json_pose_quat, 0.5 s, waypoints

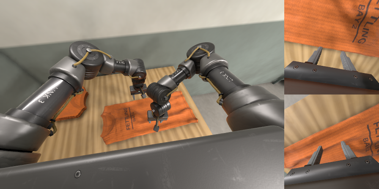R 316 -124 85, 0 0 -100, 11 99 0, 60. L 516 -40 82, -1 1 -100, -6 100 1, 60. Base. Head -8 56. Camera 121 -10 707, 55 -8 -83, -14 -99 0
{"right": {"position": [0.316, -0.124, 0.085], "rotation": [0.002, -0.054, -0.999, -0.001], "gripper": 0.060}, "left": {"position": [0.516, -0.040, 0.082], "rotation": [0.004, 0.029, -1.000, -0.003], "gripper": 0.060}, "base": [0.000, 0.000, 0.000], "head": [-0.141, 0.979]}

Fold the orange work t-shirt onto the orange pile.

{"right": {"position": [0.326, -0.095, 0.085], "rotation": [0.002, -0.008, -1.000, -0.005]}, "left": {"position": [0.516, -0.040, 0.083], "rotation": [0.004, 0.025, -1.000, -0.003]}, "base": [0.000, 0.000, -0.085], "head": [-0.139, 0.979]}
